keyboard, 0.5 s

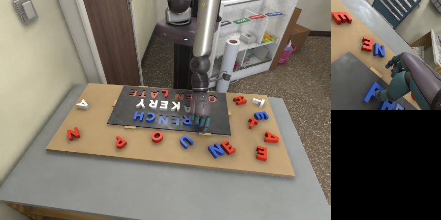R 141 611 522, 0 100 0, 2 0 -100, 44, tips 15 6 124, 15 87 126, 6 44 74, -10 41 64, -22 40 58. Base. Camera 682, -1 71 70, 100 2 0

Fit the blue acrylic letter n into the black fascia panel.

> d22 f2 s73 q16 x1 middle 0 0 1 ring 0 -1 2 little 1 -1 2
